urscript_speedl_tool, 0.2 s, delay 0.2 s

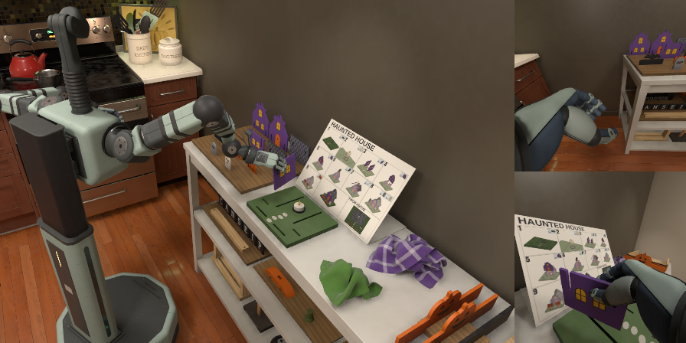R 112 782 1262, 61 67 43, 74 -28 -61, 1, tips 13 36 104, 18 50 106, 4 49 104, -10 55 102. L -635 864 1715, 57 72 -40, -57 0 -82, 33, tips 13 -16 104, 18 -62 105, 3 -63 105, -10 -63 102. Base. Camera 943, 2 54 84, 100 -3 0

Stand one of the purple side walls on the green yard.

speedl(in_tool([-0.124, 0.195, 0.067, -0.45, -0.09, 0.27]), a=5) # right
rq_move(255) # right
set_thumb([0.000, 0.000, 0.000]) # right
set_index([0.000, 0.000, 0.000]) # right
set_middle([0.000, 0.000, 0.000]) # right
set_ring([0.000, 0.000, 0.000]) # right
speedl(in_tool([0.002, 0.001, 0.000, 0.00, 0.00, 0.00]), a=5) # left
rq_move(148) # left
set_thumb([0.000, 0.000, 0.000]) # left
set_index([0.000, 0.000, 0.000]) # left
set_middle([0.000, 0.000, 0.000]) # left
set_ring([0.000, 0.000, 0.000]) # left
set_base([0.000, 0.000, 0.00])
